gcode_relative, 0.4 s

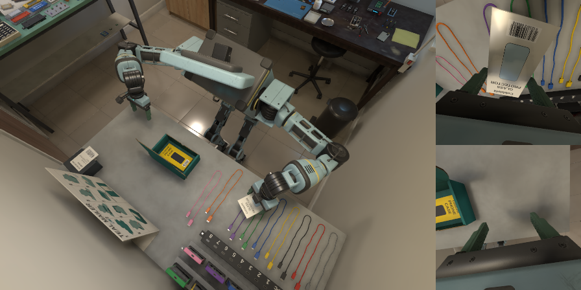R 453 -276 987, 21 3 -98, 6 -100 -1, 90. L 464 432 950, 23 -10 -97, 44 90 1, 85. Base. Camera 702 416 1883, -34 -27 -90, -61 79 -1

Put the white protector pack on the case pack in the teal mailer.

T1 G91 G1 X-0.3 Y-0.6 Z0.0 A0.1 B0.0 C0.3 S90.1
T2 G91 G1 X-6.4 Y-97.5 Z5.1 A0.4 B0.1 C-14.8 S81.8
